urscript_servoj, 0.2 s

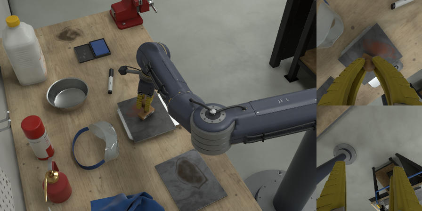R joints 92 -5 77 119 38 126 21, 374 -550 227, 0 0 -100, 0 -100 0, 110. L joints 89 35 -96 89 -127 93 -149, 690 212 88, 17 1 -98, 7 -100 1, 16. Camera 383 996 1053, 20 -62 -76, -96 -28 -2
servoj([1.6024, -0.0924, 1.3400, 2.0723, 0.6575, 2.1950, 0.3724]) # right
rq_move(0) # right
servoj([1.5468, 0.6142, -1.6688, 1.5506, -2.2231, 1.6276, -2.5964]) # left
rq_move(217) # left

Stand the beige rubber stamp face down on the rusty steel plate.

servoj([1.5452, 0.6127, -1.6687, 1.5507, -2.2238, 1.6266, -2.5943]) # left
rq_move(253) # left
